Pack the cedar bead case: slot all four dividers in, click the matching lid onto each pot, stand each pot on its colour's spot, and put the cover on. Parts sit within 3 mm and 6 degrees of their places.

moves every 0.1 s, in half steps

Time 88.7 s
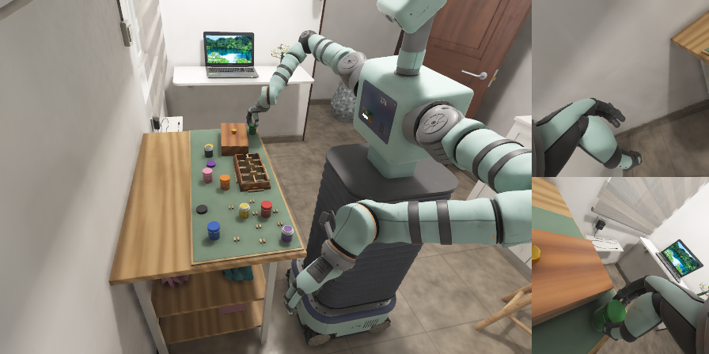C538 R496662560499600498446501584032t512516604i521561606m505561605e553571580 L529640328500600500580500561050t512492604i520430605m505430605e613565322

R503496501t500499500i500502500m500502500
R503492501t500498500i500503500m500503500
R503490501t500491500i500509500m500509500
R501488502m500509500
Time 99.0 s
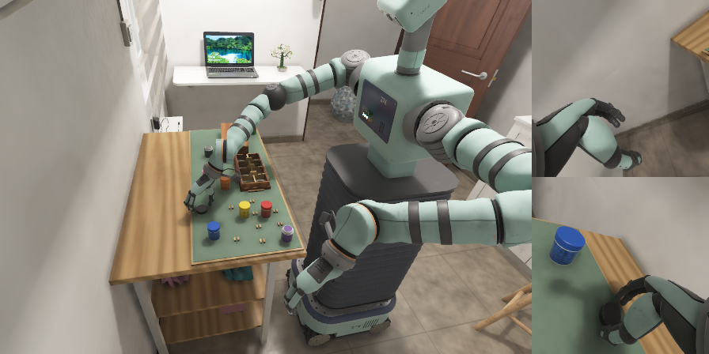C538 R459669424501600500416500446043t513511604i520568605m506567605e516601496 L529640328500600500580500561050t512492604i520430605m505430605e614565322

R501514502t500505500i500495500m500495500
R504506502t500504500i500495500m500495500
Rt500504500i500495500m500495500
Rt500504500i500495500
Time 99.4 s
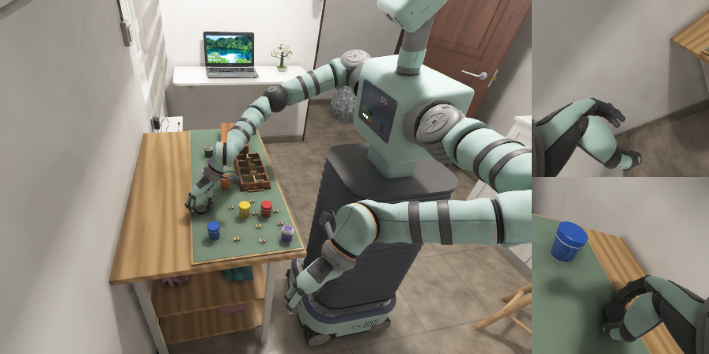C538 R459671423500600500416500446035t513515604i520562605m506563605e517602495 L529640328500600500580500561050t512492604i520430605m505430605e614565322

Ri500496500m500495500
Rt500499500i499500500m500495500
Rt500501500i499500500m500499500
R503496505t500513498i499494499m500495498
R502476511500502500500t502526493i499488497m499489496
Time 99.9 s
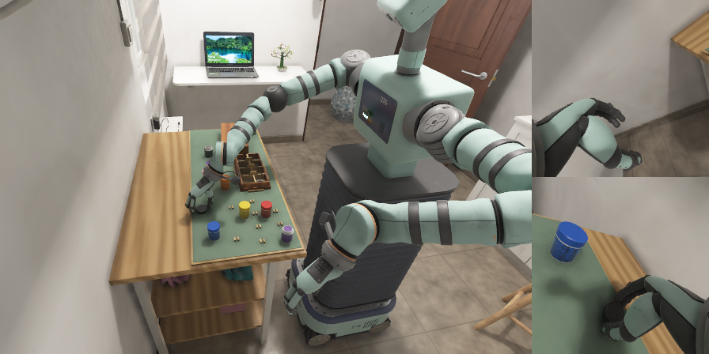C538 R459671424500600500416500446032t513516604i520561605m506562605e517602495 L529640327500600500580500561050t512492604i520430605m505430605e614565322

R502454521t503532489i499484496m499485495
R500446546500504500500t503530489
R496446573500506500500t503530489i498483495m500484494e480462577
R493458589500506500500
